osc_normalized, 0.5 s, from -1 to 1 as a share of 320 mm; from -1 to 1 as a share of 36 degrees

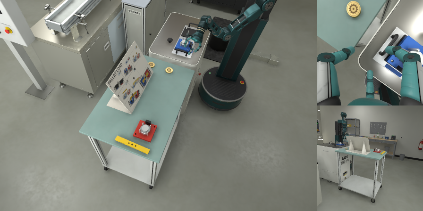R 452 -417 970, 24 -26 -94, -97 -11 -21, 85, tips 0 -51 152, 44 25 152, -44 26 152. Base. Camera 1778 -260 2128, -53 -15 -83, -34 94 5

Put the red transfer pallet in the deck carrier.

[-0.001, 0.000, 0.000, 0.000, 0.000, 0.000, -0.16, 0.000, 0.000, 0.000, 0.000, 0.000, 0.000, 0.000, 0.000, 0.000, 0.190, 0.000, -0.004]
